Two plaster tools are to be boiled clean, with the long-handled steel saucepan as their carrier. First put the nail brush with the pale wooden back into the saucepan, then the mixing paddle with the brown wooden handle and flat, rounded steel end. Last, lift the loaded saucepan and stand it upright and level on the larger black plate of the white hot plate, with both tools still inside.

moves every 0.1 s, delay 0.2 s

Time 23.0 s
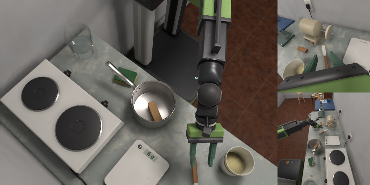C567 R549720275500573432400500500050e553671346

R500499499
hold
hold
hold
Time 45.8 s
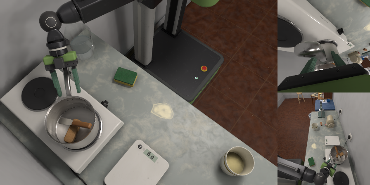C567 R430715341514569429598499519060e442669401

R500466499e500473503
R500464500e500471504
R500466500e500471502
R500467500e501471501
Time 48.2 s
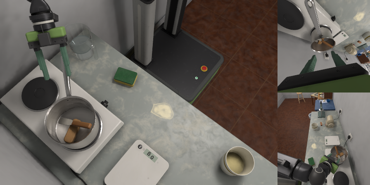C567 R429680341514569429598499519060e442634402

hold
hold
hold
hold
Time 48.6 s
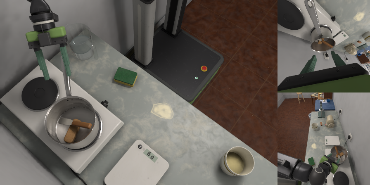C567 R429680341514569429598499519060e442634402

done
